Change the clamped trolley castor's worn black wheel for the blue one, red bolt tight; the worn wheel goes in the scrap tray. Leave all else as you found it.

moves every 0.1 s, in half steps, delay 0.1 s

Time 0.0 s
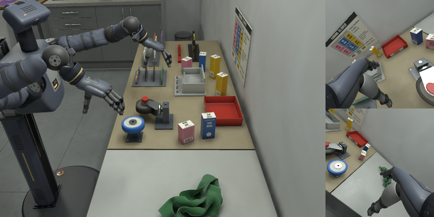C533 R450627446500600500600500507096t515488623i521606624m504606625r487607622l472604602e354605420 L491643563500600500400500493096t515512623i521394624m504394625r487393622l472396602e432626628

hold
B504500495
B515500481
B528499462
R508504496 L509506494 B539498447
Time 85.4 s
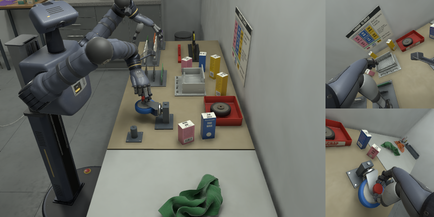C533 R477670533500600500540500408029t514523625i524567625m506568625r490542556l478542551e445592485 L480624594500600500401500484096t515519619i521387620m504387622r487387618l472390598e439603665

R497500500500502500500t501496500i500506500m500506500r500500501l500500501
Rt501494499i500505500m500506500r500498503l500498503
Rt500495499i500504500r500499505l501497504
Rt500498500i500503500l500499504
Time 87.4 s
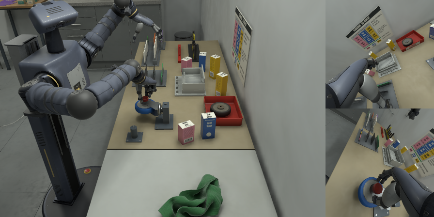C533 R477670533500600499538501592043t515517624i524576626m507576625r490540566l479539560e437617438 L480624594500600499401500484096t515519619i521387620m504387622r487387618l472390598e439603665

R501502498500406500500
R500500500500398500500
R499500502500394500500
R499500502501392498500e548510582
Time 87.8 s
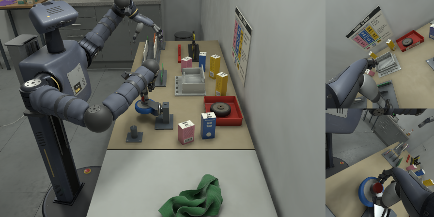C533 R477670533500600500457500590043t515517624i524576626m507576625r490540566l479539560e448637449 L480624594500600499401500484096t515519619i521387620m504387622r487387618l472390598e439603665

R502500501501392498500e542486587 Le500500500
R500500500498392499500e536474591
R499500502497398498500e527452586
R500500500497410498500e515436572
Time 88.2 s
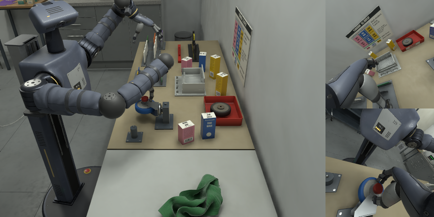C533 R477670533500600501405499531043t515517624i524576626m507576625r490540566l479539560e455632468 L480624594500600500401500484096t515519619i521387620m504387622r487387618l472390598e439603665

R501500498498434499500t500508500i500491499m500493500e509450554
R501500498498466499500t500512500i500487499m500489500
R501500498498488499500t500512500i500488500m500489500
Rt500502500i500499500m499500500
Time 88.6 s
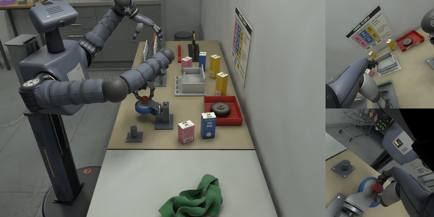C533 R477670533500600500400500500028t515525625i524567626m507568626r490540566l479539560e456626475 L480624594500600499401500484096t515519619i521387620m504387622r487387618l472390598e439603665

Rt501508498i499498499m499498499r500500498l500501498
Rt502516495i498494497m499494497r500500497l500500497
R500502500500516500500t502520493i498491497m500491496l501500497
R498500499500550500500t502518494r500500497l501500497e490498460
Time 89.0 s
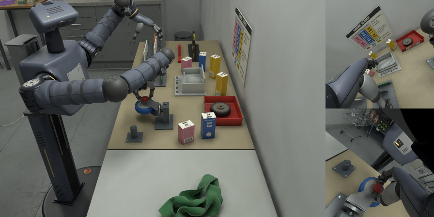C533 R477670533500600500400500501027t515526624i524568625m506568625r490540564l479539558e456625475 L480624594500600499401500484096t515519619i521387620m504387622r487387618l472390598e439603665

R498500499501580498500t502520494i499488497m500490497r500500497
R498500499501596498500l500500498e473494417
R500498500502604501500r500500497l500500498
R500498500502608501500e455484408
